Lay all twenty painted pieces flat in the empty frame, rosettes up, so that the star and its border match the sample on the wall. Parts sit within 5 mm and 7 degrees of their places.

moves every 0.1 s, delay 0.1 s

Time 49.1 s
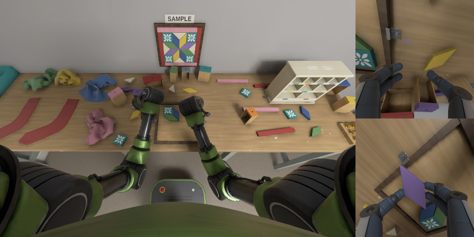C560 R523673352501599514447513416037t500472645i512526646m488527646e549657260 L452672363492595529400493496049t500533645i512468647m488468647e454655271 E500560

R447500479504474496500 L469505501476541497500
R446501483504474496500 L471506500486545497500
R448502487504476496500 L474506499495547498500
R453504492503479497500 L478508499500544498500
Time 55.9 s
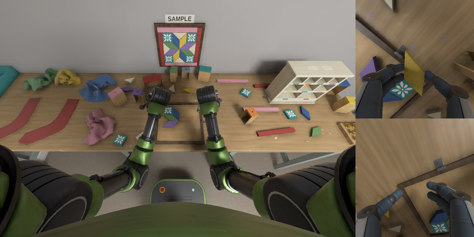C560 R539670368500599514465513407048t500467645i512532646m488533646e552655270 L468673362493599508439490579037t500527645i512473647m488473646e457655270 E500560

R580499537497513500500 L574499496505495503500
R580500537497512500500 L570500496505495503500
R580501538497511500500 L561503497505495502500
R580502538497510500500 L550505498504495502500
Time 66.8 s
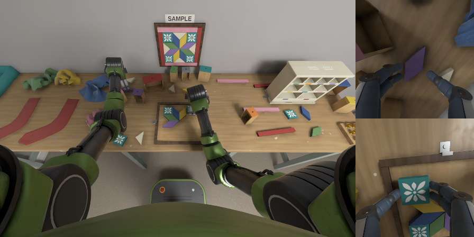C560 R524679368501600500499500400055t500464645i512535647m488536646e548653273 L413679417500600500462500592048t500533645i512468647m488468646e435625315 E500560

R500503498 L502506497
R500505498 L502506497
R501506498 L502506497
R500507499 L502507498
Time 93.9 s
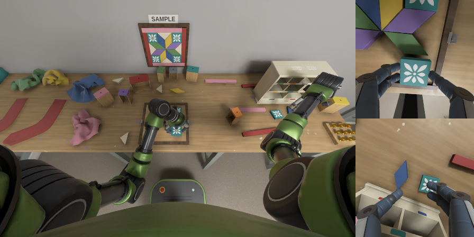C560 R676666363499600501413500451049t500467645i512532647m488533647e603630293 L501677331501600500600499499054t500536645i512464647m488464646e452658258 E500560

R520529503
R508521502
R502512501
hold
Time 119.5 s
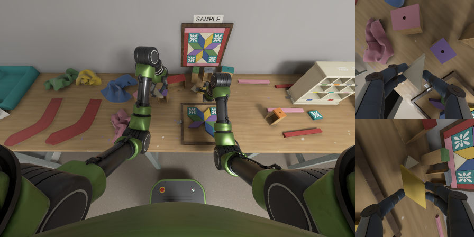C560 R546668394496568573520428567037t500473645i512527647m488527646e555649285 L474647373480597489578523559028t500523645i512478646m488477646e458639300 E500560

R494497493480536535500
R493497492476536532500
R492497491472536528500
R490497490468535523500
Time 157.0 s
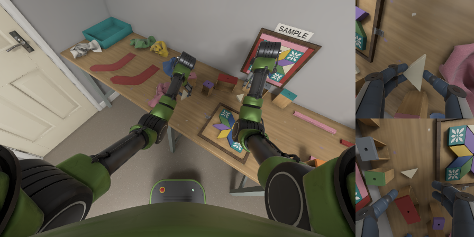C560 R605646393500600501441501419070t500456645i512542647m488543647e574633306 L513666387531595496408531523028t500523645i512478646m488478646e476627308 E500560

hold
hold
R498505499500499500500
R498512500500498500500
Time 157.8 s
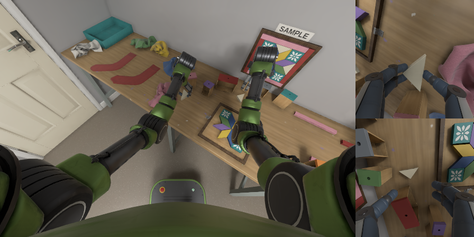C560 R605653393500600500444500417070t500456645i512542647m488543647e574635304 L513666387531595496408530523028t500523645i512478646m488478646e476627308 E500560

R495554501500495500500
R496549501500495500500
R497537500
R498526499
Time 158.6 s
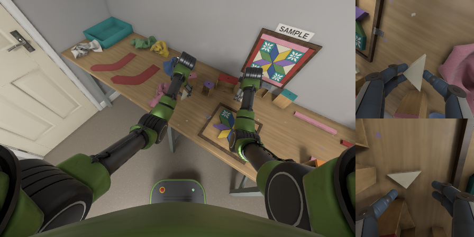C560 R603678394500600500450500413070t500456645i512542647m488543647e572640297 L513666387531595496408530523028t500523645i512478646m488478646e476627308 E500560

hold
hold
R499505500500499499500
R499511500
R499515500
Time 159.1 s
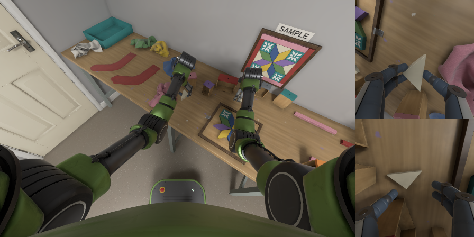C560 R603678395500600500450500413070t500456645i512542647m488543647e572640297 L513666387531595496408530523028t500523645i512478646m488478646e476627308 E500560

R499514500 Li500509497m500507499
R499511499
R499508498
R500504495
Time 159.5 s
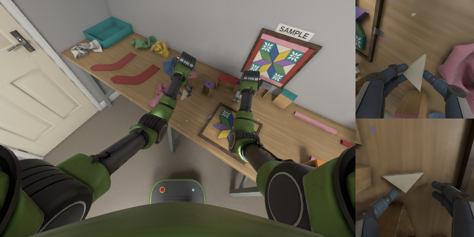C560 R603683395501600500451500413070t500456645i512542647m488543647e571641297 L513666387531595496408530523028t500523645i512478646m488478646e476627308 E500560

R502502491
R503500487
R503499486
R503499485
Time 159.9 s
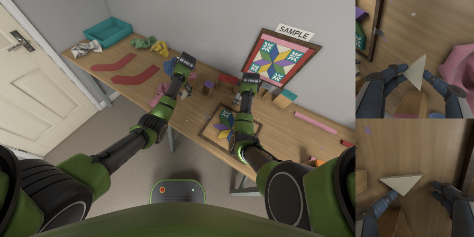C560 R603685393501600500451500413070t500456645i512542647m488543647e571642295 L513666387531595496408531523028t500523645i512478646m488478647e476627308 E500560

R503498486
R503499486
R502498486
R501491491
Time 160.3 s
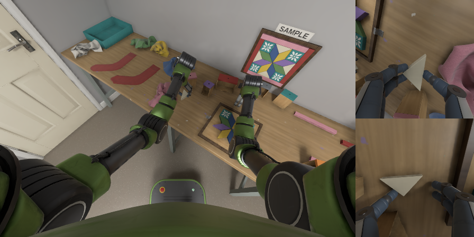C560 R605685388501600500451500413070t500456645i512542647m488543647e571645291 L513666387531595496408530523028t500523645i512478646m488478647e476627308 E500560

R500484496500502500500
R501484500500512500500
R502488501500524500500
R504493502500534500500
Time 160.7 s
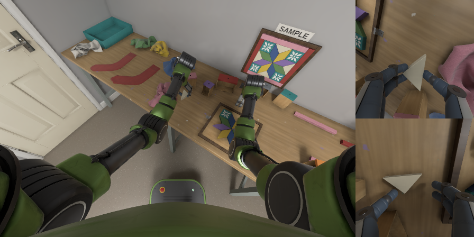C560 R605681387501600500448500415070t500456645i512542647m488543647e571645291 L513666387531595496408530523028t500523645i512478646m488478647e476627308 E500560

R504494502500538500500
R505495502500539499500
R505495501500539499500
R505495501500539499500
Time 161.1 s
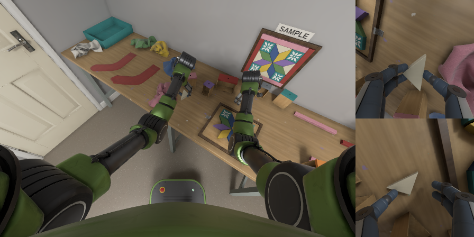C560 R607680387500600500419500442070t500456645i512542647m488543647e571642295 L513666387531595496408530523028t500523645i512478646m488478647e476627308 E500560

R504495502501539499500
R504495502501539500500
R505494502501540500500
R505494502500540500500
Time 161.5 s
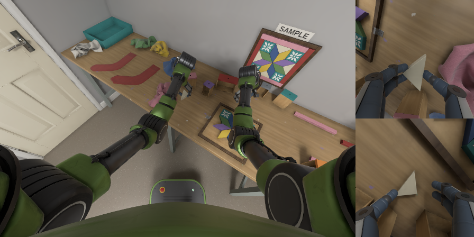C560 R609679388501600500402501482070t500456645i512542647m488543647e571637302 L513666387531595496408530523028t500523645i512478646m488478647e476627308 E500560

R505495501500539500500
R504495501500536499500
R504495500500532499500
R503496500500525500500
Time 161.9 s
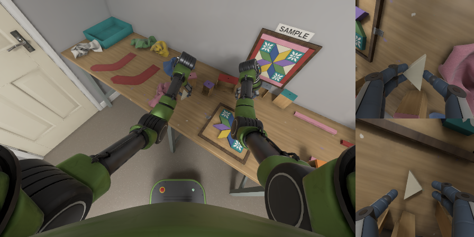C560 R611677389501600500404500527070t500456645i512542647m488543647e573630309 L513666387531595496408530523028t500523645i512478646m488478647e476627308 E500560

R502497500500517500500
hold
hold
hold
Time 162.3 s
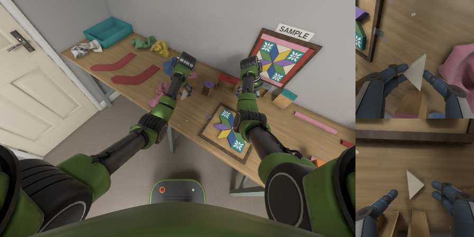C560 R612677389501600500412501548070t500456645i512542647m488543647e574625313 L513666387531595496408530523028t500523645i512478646m488478647e476627308 E500560

hold
R499502499500501500500t500504500i500496500m500496500
R499506499t500512500i500488500m500488500
R499508499499502501500t500512500
R499509499t500502500i500499500m500499500
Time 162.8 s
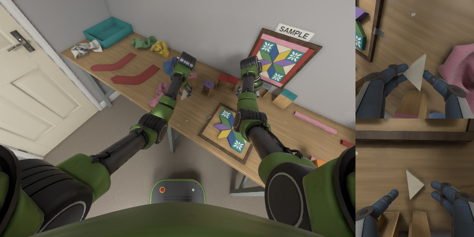C560 R612677389501600500413501550063t500460646i512539647m488540647e575625314 L513666387531595496408530523028t500523645i512478646m488478647e476627308 E500560

R499509499500502501500t500506499i500496499m500496499
R498510498t500501500m500499500
R499509498500501500500t500506499i500494499m500494499
R499509498t500508499i500493499m500493499
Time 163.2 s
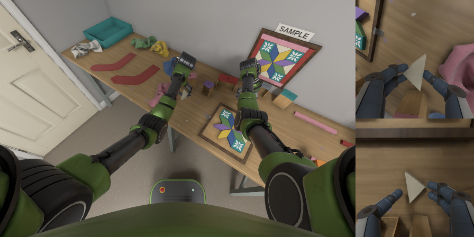C560 R612681389500600499414500551048t500468645i512532647m488533646e575624314 L513666387531595496408530523028t500523645i512478646m488478647e476627308 E500560

R499509499t500501500i500499500m500499500
R499509499m500500501
R499506499
hold
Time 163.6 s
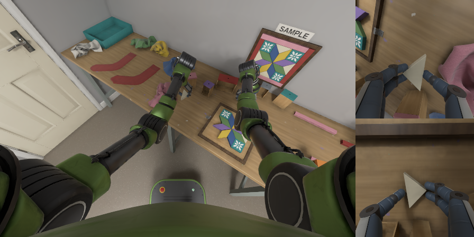C560 R612684389500600499414500552041t500471645i512529646m488530646e575623315 L513666387531595496408530523028t500523645i512478646m488478647e476627308 E500560

hold
hold
Rt500504500i500496500m500495500
hold
hold
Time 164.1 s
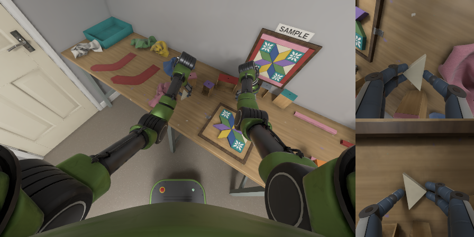C560 R612685390500600499414500551041t500471645i512528646m488529647e575623315 L513666387531595496408530523028t500523645i512478646m488478647e476627308 E500560

Rt500504501i500496501m500495500
Rt500504501i500496501m500495500
Rt500504500i500495500m500495500
Rt500506500i500494500m500495500
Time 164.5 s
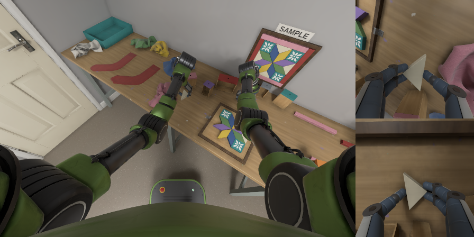C560 R612685389500600499414500552032t500475646i512524647m488524647e575623315 L513666387531595496408531523028t500523645i512478646m488478647e476627308 E500560

Rt500502500i500499500m500499500
Rt500505499i500497499m500497499
Rt500509497i500494498m500494498
Rt500511496i500492497m500492497
hold
Rt500510497i500491498m500491498
hold
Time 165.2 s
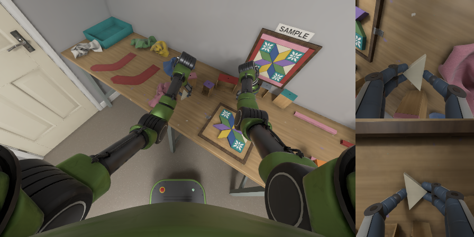C560 R612685389500600499414500552028t500478645i512522647m488522646e575623315 L513666387531595496408530523028t500523645i512478646m488478647e476627308 E500560

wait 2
L501499497501501500500
L504497495502502499500i500507498m500508498
L511497490503504499500
R499498498 L519498484504506499500
R499497499 L528501477503508500500
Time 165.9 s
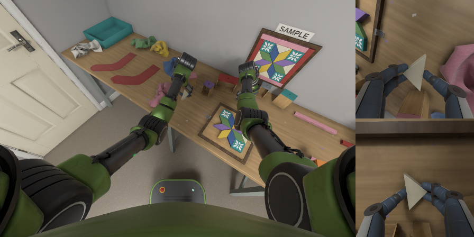C560 R612685389500600499414500552028t500477645i512522647m488522647e575623315 L515666386531595497408531526028t500523645i512478646m488479647e477628307 E500560

R499495499 L536503471502509500500
R499491499 L542504468501510501500
R499487499 L544506466500510501500
R499483498 L545507465498510501500
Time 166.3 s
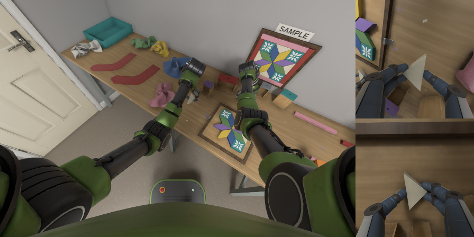C560 R612684389500600499414500551028t500477645i512522647m488522647e575623315 L525666378531595497411530535028t500523645i512478646m488479647e481631301 E500560

R499480498 L544507465497510501500
R499479495500497501500 L545508466496510501500
R501481487499490502500 L544509466496509502500
R503484476497482504500 L544510467496509502500
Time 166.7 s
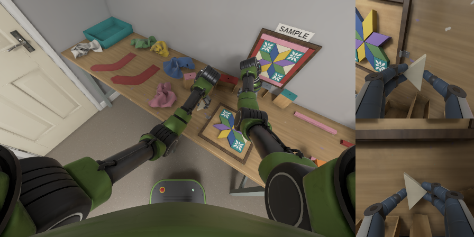C560 R612679389500600499414500551028t500477645i512522647m488522647e575624314 L540669366528596491415529544028t500523645i512478646m488479647e487631297 E500560

R505486465496474505500 L542510467497508502500
R506486456496468507500 L538510470498508501500
R507486450497463508500 L532511473499507500500
R508487446497460510500 L525511479499506500500
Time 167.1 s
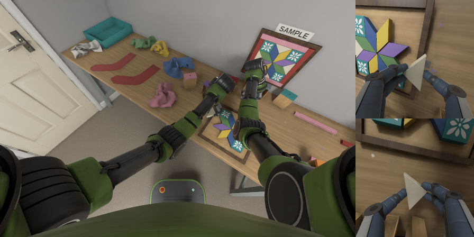C560 R613674380495600495404496528028t500477645i512522647m488522647e575633305 L555673356525596485419529551028t500523645i512478646m488479647e495628294 E500560

R508487443498458511500 L517510485
R508488443498458512500 L510508491500503500500
R508488444499458512500 L504505495
R508489447500462512500 L501502498
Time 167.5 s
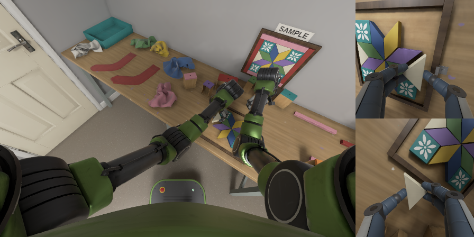C560 R615670362486598489403484483028t500477645i512522647m488522647e575644291 L562677350523596483422529555028t500523645i512478646m488479647e498627292 E500560

R507490453500466511500
R506492461500473509500
R504494471500480507500
R502496481500487505500
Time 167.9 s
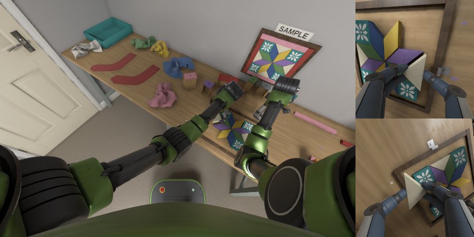C560 R618667348480596482418474449028t500477645i512522647m488522647e577649281 L562677350523596483423529556028t500523645i512478646m488479647e499627292 E500560

R501497489500493503500
R499498494500497502500
R499499497
hold
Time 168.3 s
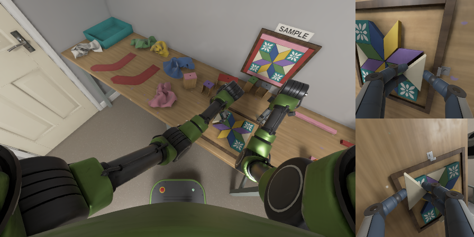C560 R619666342478595479428470437028t500477645i512522647m488522647e578650278 L562677350523596483423529556028t500523645i512478646m488479647e499627292 E500560

hold
hold
L499501498500499499500
L499503497
L499505497
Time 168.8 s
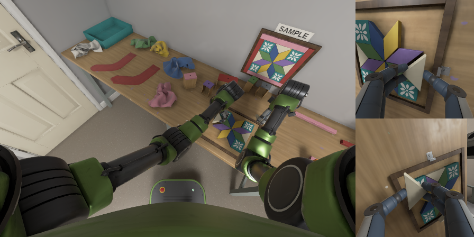C560 R619666341477595479428469437028t500477645i512522647m488522647e578650278 L562677350524596483422529556028t500523645i512478646m488479647e499627292 E500560

L499506498500499500500
L499506499
L499506499
L499506499
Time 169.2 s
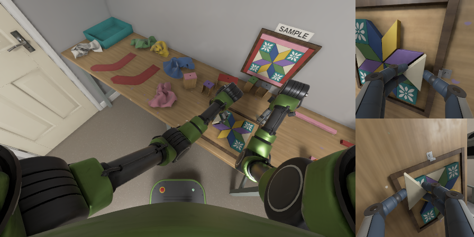C560 R619666341477595479428469437028t500477645i512522647m488522647e578650278 L562679350524596483422529555028t500523645i512478646m488479647e498627291 E500560

L501505498
L502504496
hold
L501500497
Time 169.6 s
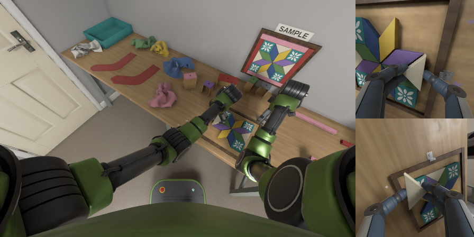C560 R619666341477595479428469437028t500477645i512522647m488522647e578650278 L563682349524596483422529555028t500523645i512478646m488479647e498627291 E500560

hold
hold
R497498500500499500500 Lt500494499i500506499m500507498
R495497502 Lt500497499i500503499m500503499
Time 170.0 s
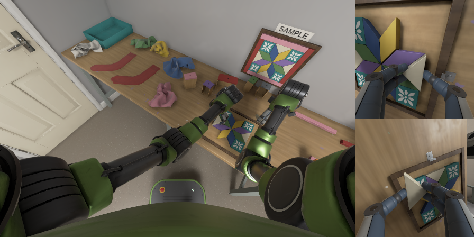C560 R619666341477595479428469437028t500477645i512522647m488522647e578650278 L563682349524596483422529555028t500523645i512478646m488479647e499627291 E500560

R491497504500497500500 L501498498t500501500i500499500m500499500
R487498506501496499500 L502498497t500502500i500498500m500498500
R482501509501495499500 L503498496t500503500i500497500m500497500
R478503511501495500500 Lt500504500i500496500m500496500
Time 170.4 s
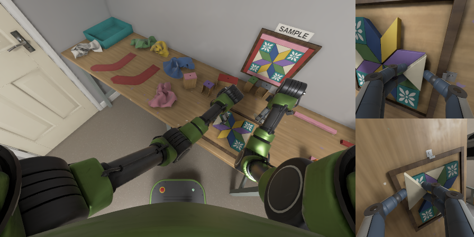C560 R616666343478595479430470435028t500477645i512522647m488522647e577650279 L564682349524596483422529555032t500525645i512477646m488477647e499627291 E500560

R477505512500494500500 L501498497m500496500
R476506512500494500500 L500497498m500496500
R477507512500494500500 L499494499m500497500
R477508512501494500500 L498489500i500499500
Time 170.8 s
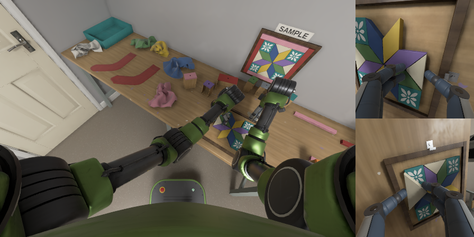C560 R610667347480595478434470431028t500477645i512522647m488522647e575650279 L564681348524596483422529555038t500529645i512473646m488473647e499627291 E500560

R478509512501494500500 L498483500i500499500
R477510511501494500500 L495479500
R479511511500495500500 L484480502501500500500
R480511510500495500500 L469483506502501500500
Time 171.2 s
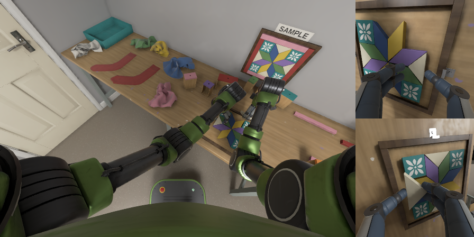C560 R602671351481595477440470426028t500477645i512522647m488522647e572650280 L564676348524596483422529555040t500529645i512472646m488472647e499627291 E500560

R483512508500496500500 L451486509505503499500i500499500
R486511506500497500500 L437486512508504498500
R490509504501498500500 L426486514510504499500
R494507502 L419486515509503500500
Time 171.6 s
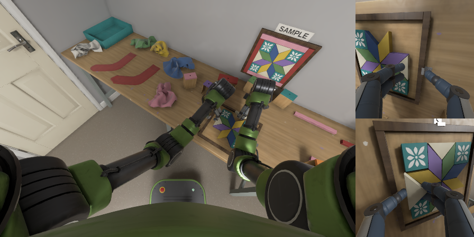C560 R597675354483595476443470423028t500477645i512522647m488522647e569651280 L548671352525596488424527559040t500529645i512472646m488472647e491634289 E500560

L416486516508501502500
R499502499 L415487517506500503500
L415487517505499503500
L414487517503498503500
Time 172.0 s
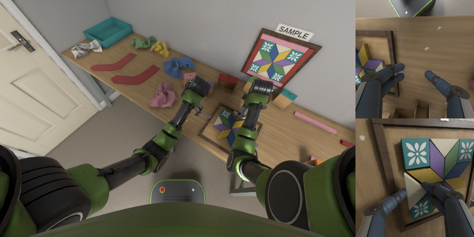C560 R596677355483596476444470423028t500477645i512522647m488522647e569651279 L521667358524597497425521562040t500529645i512472646m488472647e477644285 E500560

L414487517502496503500
L414487517501495504500
L414487517500495503500
L414487517500495503500
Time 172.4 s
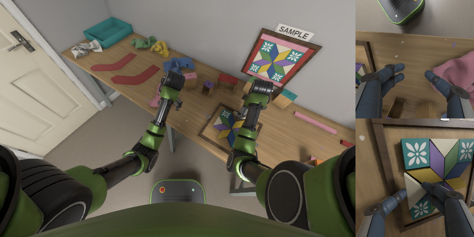C560 R596677355483596476444470423028t500477645i512522647m488522647e569651279 L493663364521598500421517560040t500529645i512472646m488472647e466647285 E500560

L414487518501495502500
L414487517503496502500
L414487517504496502500
L414487517505497502500
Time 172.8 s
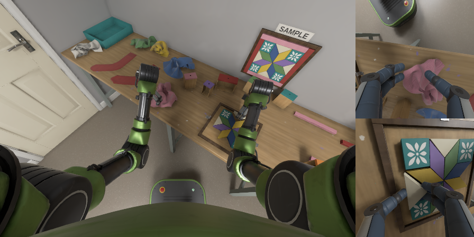C560 R596677355483596476444470423028t500477645i512522647m488522647e569651279 L468659370519598501418515556040t500529645i512472646m488472647e456648288 E500560

L414487517505497503500
L414488517505498502500
Rt500509498i500491497m500490497 L414488517505498502500
L414488517505498502500
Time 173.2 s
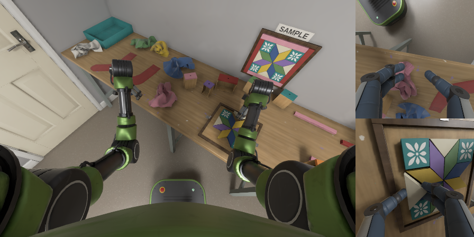C560 R596677355483596476444470423028t500477645i512522647m488522647e569651279 L440655376517598507416511554040t500529645i512472646m488472647e446646291 E500560

L417488517505499502500
L421489515505500502500
L430490513505500502500
L439491511504501502500
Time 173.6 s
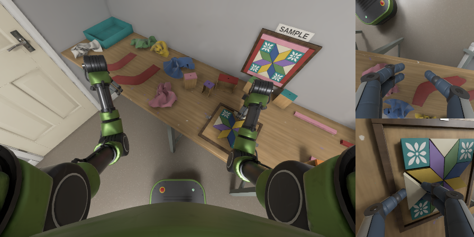C560 R596677355483596476444470423028t500477646i512521646m488521646e570651279 L413652382516598512416507553040t500529645i512472646m488472647e435643295 E500560

L454493508503501502500
L468494506
L481496503502500501500
hold
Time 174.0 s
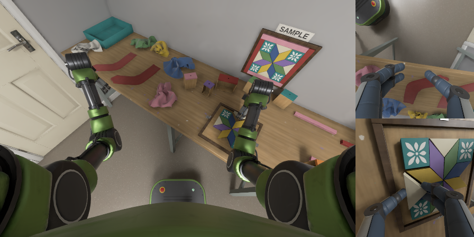C560 R596677355483596476444471423028t500477646i512521646m488521646e570651279 L395649386514598515416503554040t500529645i512472646m488472647e427639298 E500560

hold
L499499499
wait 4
R501500499 L502499499
hold
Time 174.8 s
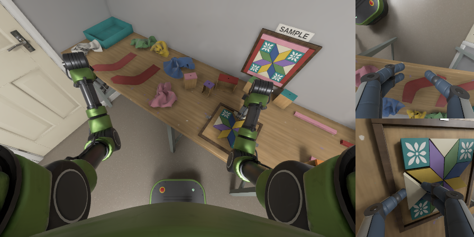C560 R596677355483596476444470423028t500477646i512521646m488521646e570651279 L393649387514598517416503554040t500529645i512472646m488472647e426639298 E500560

hold
R501500500
hold
hold
R500499499
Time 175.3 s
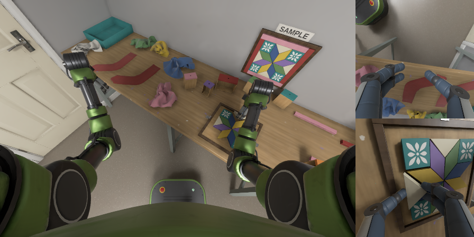C560 R596677355483596476444470423028t500477646i512521646m488521646e570651279 L393649387514598517416503554040t500529645i512472646m488472647e426639298 E500560

R500500499500499500500
R500502499500499499500
R500505499
R500506499500499499500
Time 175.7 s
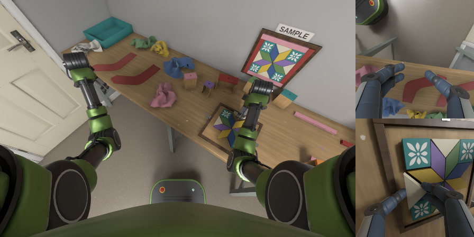C560 R597678355483596476444471422028t500477646i512521646m488521646e570651279 L393649387514598517416503554040t500529645i512472646m488472647e426639298 E500560

R500507499
R500507499
R500507499
R500506498
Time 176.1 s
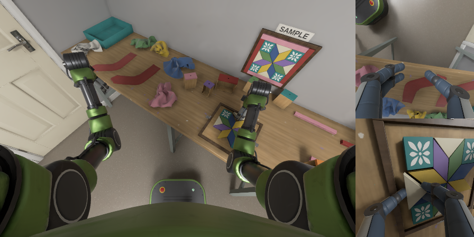C560 R597680355484596476445471422028t500477646i512521646m488521646e569651278 L393649387514598517416503554040t500529645i512472646m488472647e426639298 E500560

R499505497
R498503496t500510497i500493498m500492497
hold
hold
